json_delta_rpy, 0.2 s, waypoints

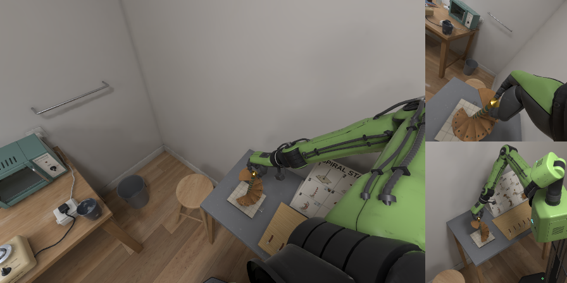R 397 -394 242, 1 0 -100, 95 31 1, 10, tips 15 29 125, 16 64 125, 7 45 69, -11 42 62. Base. Head -29 46. Camera 122 -39 859, 61 -33 -72, -48 -88 0

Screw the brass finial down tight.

{"arm": {"position": {"x": -0.3, "y": 0.2, "z": 0.9}, "rotation": {"roll": 0.5, "pitch": -0.6, "yaw": 0.0}, "grip": 0.16, "thumb": {"thumb_x": -9.4, "thumb_y": -2.1, "thumb_z": 0.0}, "index": {"index_x": 8.5, "index_y": 2.4, "index_z": 0.1}, "middle": {"middle_x": 0.0, "middle_y": 0.0, "middle_z": -0.4}, "ring": {"ring_x": 0.0, "ring_y": 0.0, "ring_z": 0.1}}, "head": {"pan": 0.5, "tilt": 0.1}}
